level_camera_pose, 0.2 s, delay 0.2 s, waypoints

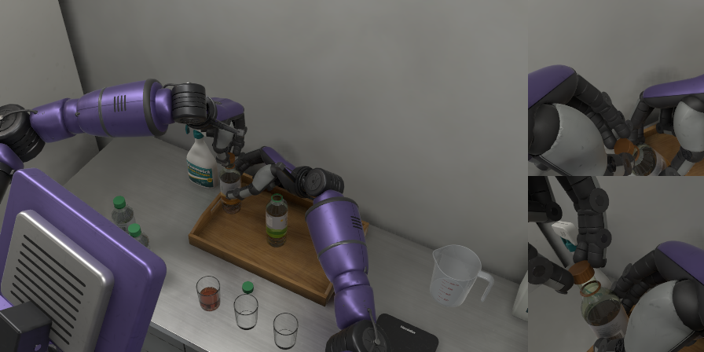R -102 1369 1298, -82 57 -1, -1 0 100, 54, tips 27 41 217, 42 121 219, 11 122 219, -18 75 98, -39 73 89. L -109 1239 1297, 0 100 1, -33 1 -94, 22, tips 27 -56 217, 42 -106 219, 10 -103 219, -18 -75 98, -39 -73 89. Camera 1491, 0 72 70, 100 0 0
R475842575418557499499500600054t500500500i500500500m500500500r500500500l500500500 L473810574500600501467501406022t500500500i500500500m500500500r500500500l500500500

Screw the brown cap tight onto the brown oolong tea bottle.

R475842575418557499499500600040t502523495i499488498m500489497l501499500 L473809574500600501466501406007t501486496i499509497m501506498l501501501
